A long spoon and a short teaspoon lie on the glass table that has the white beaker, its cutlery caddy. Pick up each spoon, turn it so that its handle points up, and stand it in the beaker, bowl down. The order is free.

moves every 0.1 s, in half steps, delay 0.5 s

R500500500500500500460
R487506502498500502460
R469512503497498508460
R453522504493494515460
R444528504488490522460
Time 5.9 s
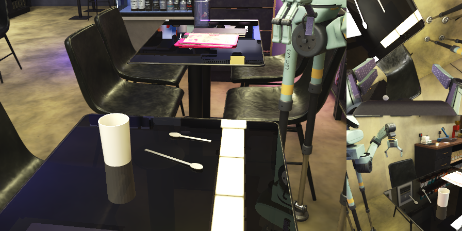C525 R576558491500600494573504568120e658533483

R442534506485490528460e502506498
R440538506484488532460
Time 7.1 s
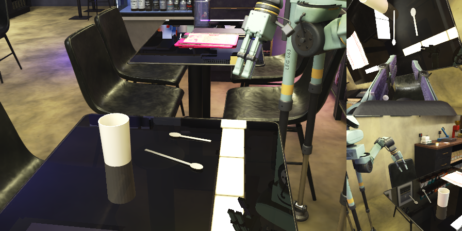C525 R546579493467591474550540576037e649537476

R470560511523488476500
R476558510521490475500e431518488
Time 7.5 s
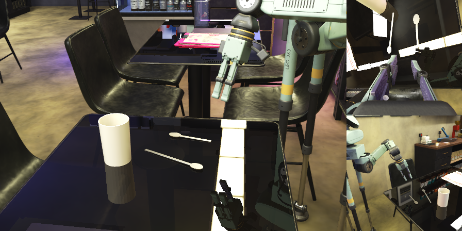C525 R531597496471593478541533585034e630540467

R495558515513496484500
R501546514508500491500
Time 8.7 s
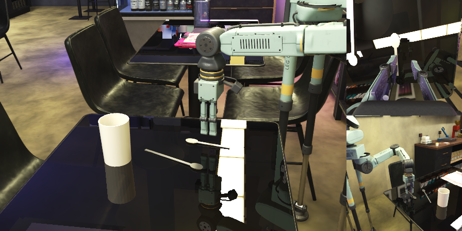C525 R524622501500600500536500593034e605551461

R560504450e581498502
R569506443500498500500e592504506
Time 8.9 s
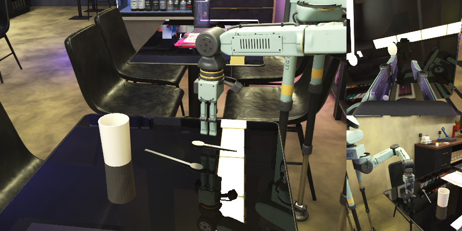C525 R524622501500600500536500593034e605551461

R562508450
R543508465
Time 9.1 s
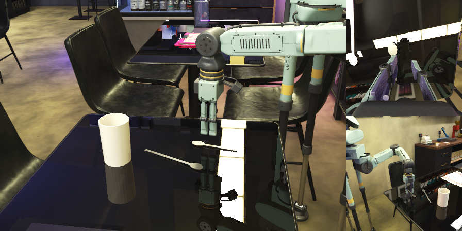C525 R524622501500600500536500593034e605551461

R519506483
R507502493
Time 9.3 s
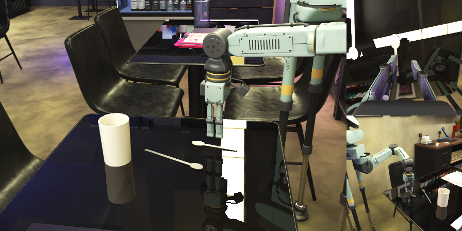C525 R530622496500600500536500593034e611551461

hold
R500500500
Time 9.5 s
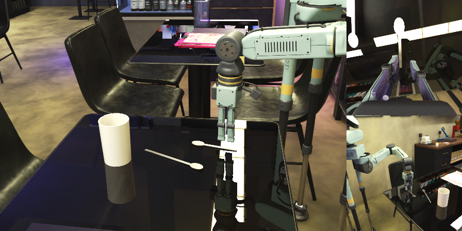C525 R537623490499600500535500594025e620552462

R498502502500500500496
R498504502
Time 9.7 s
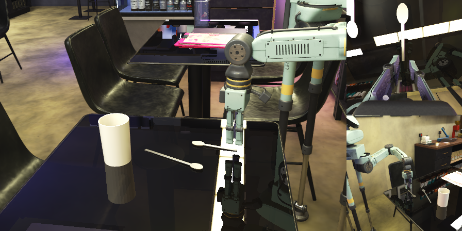C525 R541624487499600500535500594024e627553462

R496508501
R494510501
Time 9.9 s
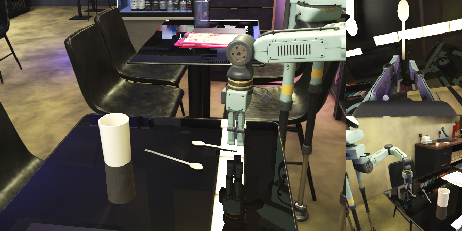C525 R541624487500600500535500594024e628553462

R494512501
R496510501
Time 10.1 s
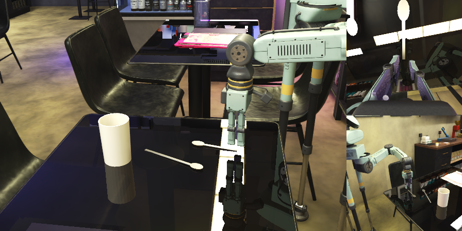C525 R541624487500600500535500594024e628553462

R496510501500498500500
R496510501
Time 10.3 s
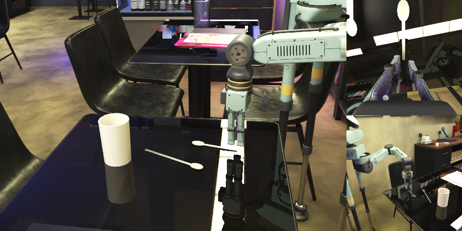C525 R541624487500600500535500594020e628553462

R498510500
R500510500
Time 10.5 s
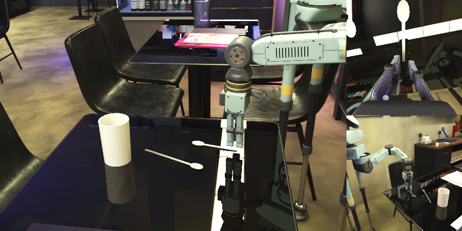C525 R540626487500600500535500594020e627554462

R500510500
R500510500
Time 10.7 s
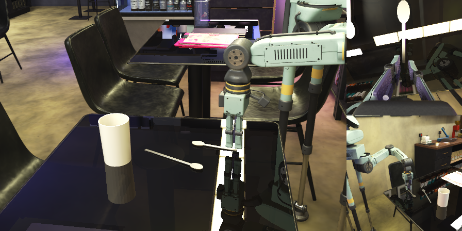C525 R540627487500600500535500594020e626555462

R500508500
R500508500
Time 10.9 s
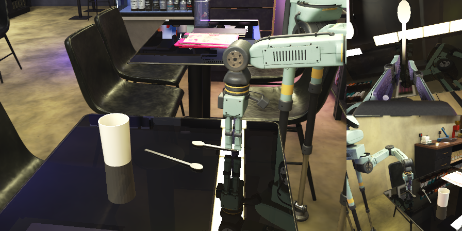C525 R539628487500600500535500594020e625555462

R500510500e494498501
R500510500
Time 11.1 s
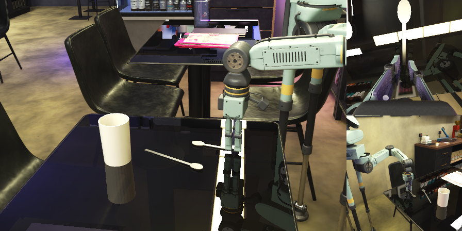C525 R539629487500600500534500594020e625556461

R500500500
hold
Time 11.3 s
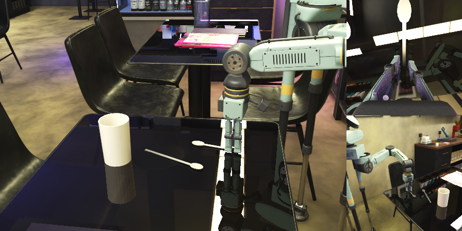C525 R539630487500600500535500594020e625556461

hold
hold
